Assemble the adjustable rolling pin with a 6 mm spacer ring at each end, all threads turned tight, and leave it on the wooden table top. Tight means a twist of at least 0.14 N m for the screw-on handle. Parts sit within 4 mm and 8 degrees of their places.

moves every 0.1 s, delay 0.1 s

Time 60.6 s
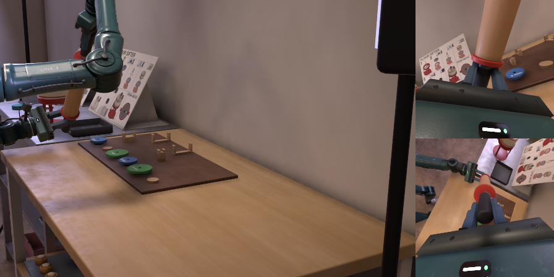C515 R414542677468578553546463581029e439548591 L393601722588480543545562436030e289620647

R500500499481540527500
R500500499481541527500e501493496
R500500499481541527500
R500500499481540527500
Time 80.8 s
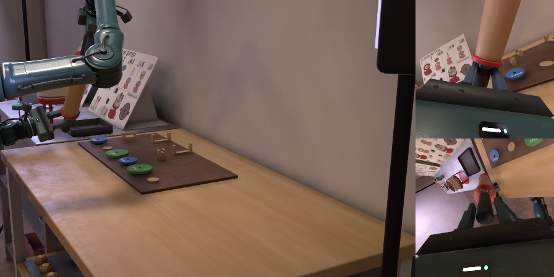C515 R414543678468579553517560422042e439545589 L393601722588479543546562436030e289621647

R500500500518459471500
R500500499518458471500
R499500499518458472500
R499500500518458472500e500499501
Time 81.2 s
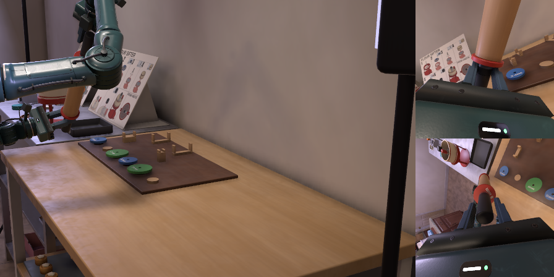C515 R414543677469579553579552469042e439546590 L393601722588479543546562436030e289621647

R499500500518458472500
R500499499518458472500
R500500499518458472500
R500500500518458472500
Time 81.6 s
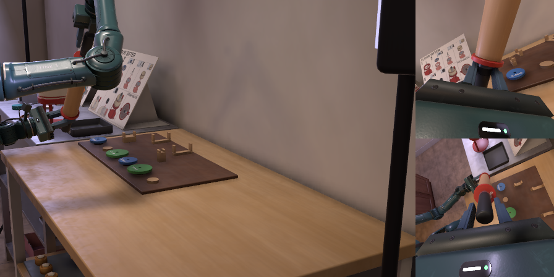C515 R414543677468579553590508543042e439547591 L393601722588479543546562436030e290620646

R500500500518458472500
R500500500518458472500
R500500499518458472500
R500499499518458472500
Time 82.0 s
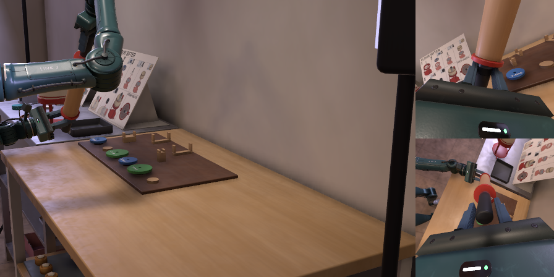C515 R414543678468579553549466580042e439548591 L393601722588479543546562436030e290620646

R499499500518458472500
R499500500518459472500
R500500500518458472500
R500499499518458472500
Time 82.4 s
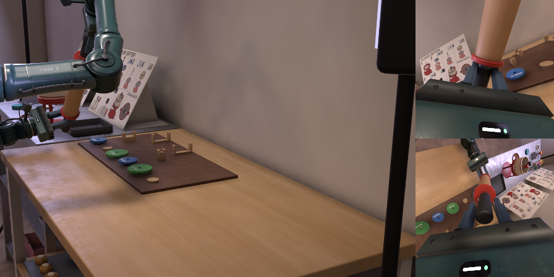C515 R414543678468579553467439572042e438549592 L393601722588479543546562436030e290620646

R499499499518458472500
R499500499518459472500
R500500500515465476500
R500500500512473481500
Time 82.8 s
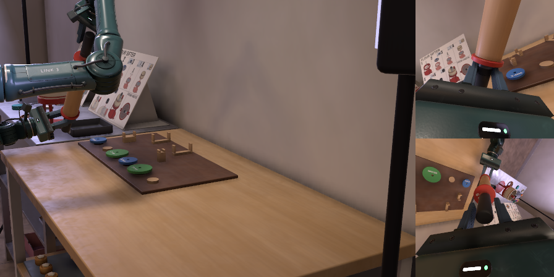C515 R414543677468579553413453517042e438550593 L393601722588479543546562436030e290620646

R500499500507484489500
hold
hold
R499500499500501500476
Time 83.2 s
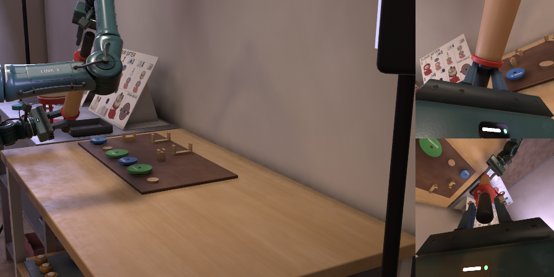C515 R414543678468579553405469489042e438550593 L393601722588479543546562436030e290620646

hold
hold
R500500500
hold
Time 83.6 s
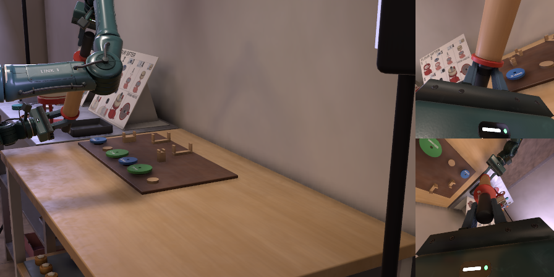C515 R414543677469579553405470490029e438550593 L393601722588479543546562436030e290620646

hold
R500500500495510508500
R500500500490522516500
R499499499486532522500
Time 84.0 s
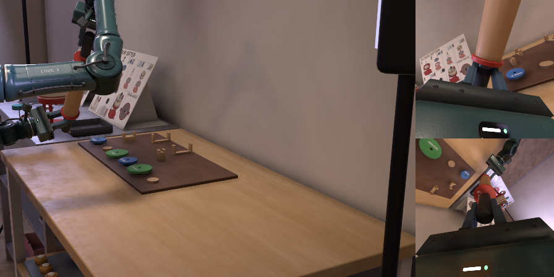C515 R414543677469579553406468491029e438550593 L393601722588479543546562436030e290620647

R499499499484538526500
R500500499482541527500
R500500500482542528500
R500500500482542528500
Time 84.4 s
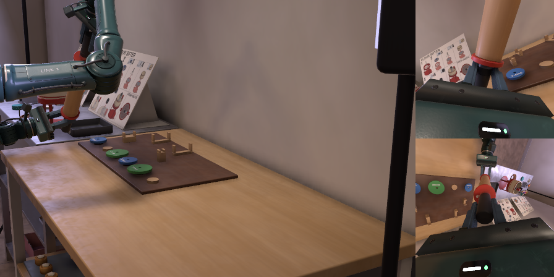C515 R414543677468579553438441551029e438549593 L393601722588480543546562436030e290620647

R500500499482542527500
R500500499482542527500
R500500500481542528500
R500500500481542528500
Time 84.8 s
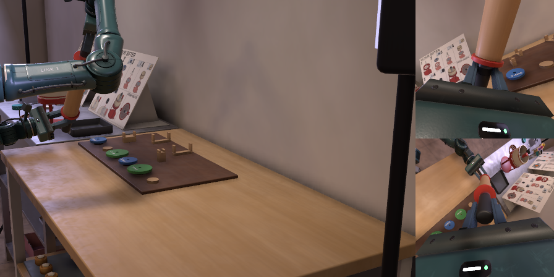C515 R414543677467578553508446584029e439549592 L393601722588479543546562436030e290620646

R500500499481542527500
R500500499481542527500
R501501499481542527500
R500501499480542527500
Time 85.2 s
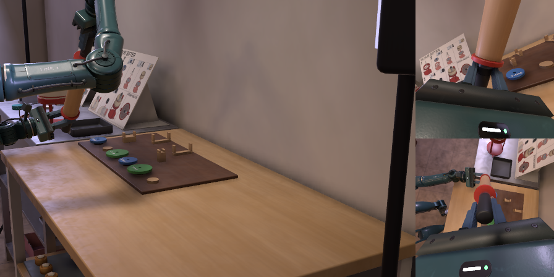C515 R414543678467578554573485566029e439548591 L393601722588480543546561436030e290620647

R500500499480542527500
R500500499480542528500
R500500499481541528500
R500500499481541528500e501493496
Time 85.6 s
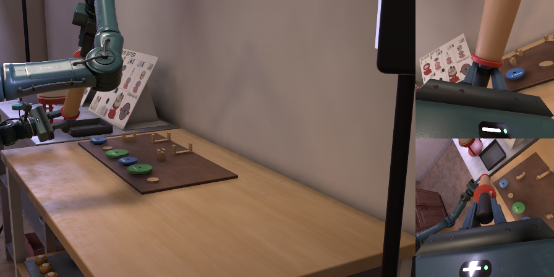C515 R414543678468578554594533508029e439547590 L393601722588480543546561436030e290620647

R499500499480541528500
R499500499480541528500
R499501499480541528500
R500500499481541528500
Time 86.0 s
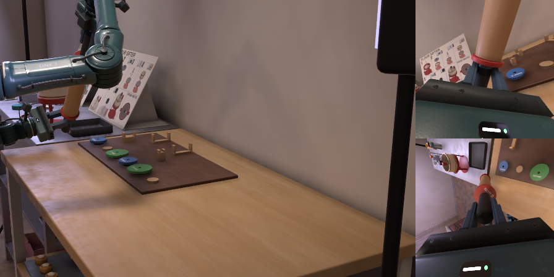C515 R414543678468578554557561445029e439545589 L393601722588480543546561436030e290620646

R500500498481541528500
R499500499481541529500
R499500499481542529500
R499500499481541529500
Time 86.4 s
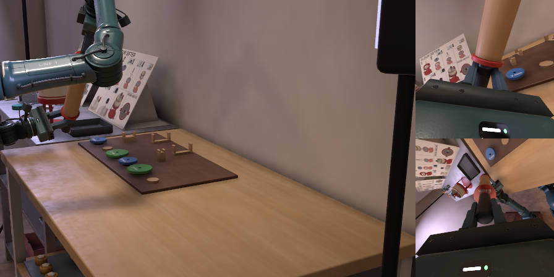C515 R414543678469578554486552416029e440544588 L393601722588480543546562436030e290620646

R500500499482540528500
R500499499484535524500
R499499500487527519513
R499500500493515511500
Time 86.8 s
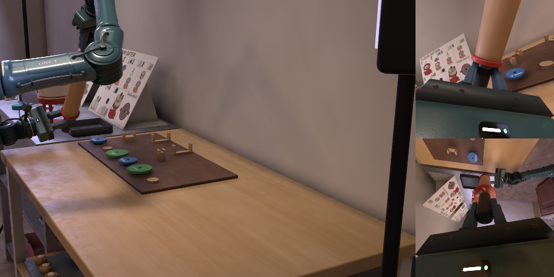C515 R414543678469579553425514435029e440543587 L393601722588480543546562436030e290620646

hold
R500500499
R500499499500498499500
R500499499504489493500
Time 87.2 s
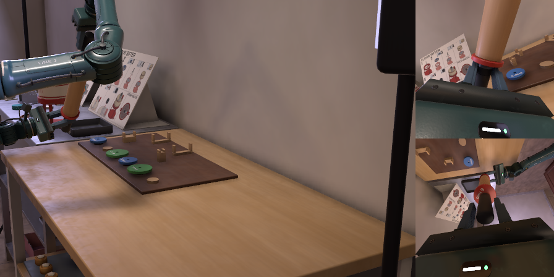C515 R414543678468579553416503445042e440542587 L393601722588479543546562436030e290620646

R500499500509478485500
R500500500514469478500
R499500500517463475500
R499500499517460473500
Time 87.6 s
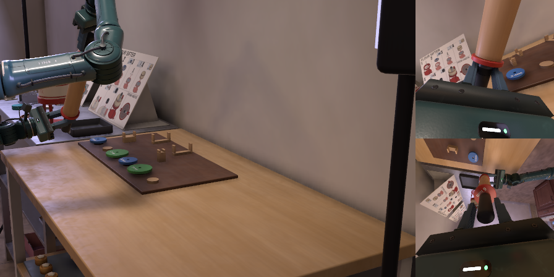C515 R414543678468579553438525425042e440543588 L393601722588479543546562436030e290620646

R499500499517459472500
R500500500517460473500
R500500500518460473500
R500499500518459473500
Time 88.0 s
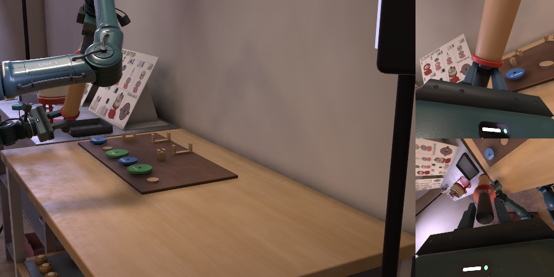C515 R414543678468579552506557418042e439544589 L393601722588479543546562436030e290620646

R500499499517459473500
R500500499517460473500
R499500500518460472500
R499500500518459472500
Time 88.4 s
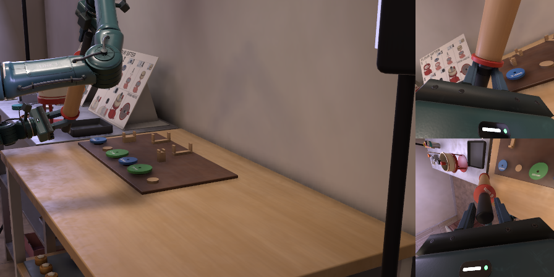C515 R414543678468579553571557458042e439546590 L393601722588479543546562436030e290620646

R500499500517459473500
R500500499517460473500
R500500499518459473500
R500500499518459473500
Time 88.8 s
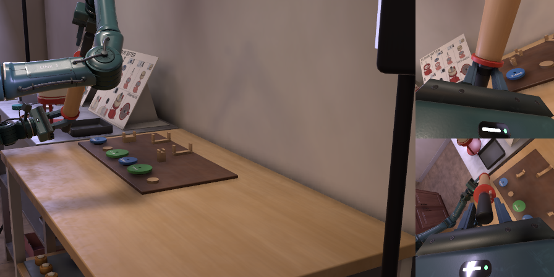C515 R414543678468579553595523522042e439547591 L393601722588479543546562436030e290620646

R499499500517460473500
R499500500517460473500
R500500500518459473500
R500500499518459472500
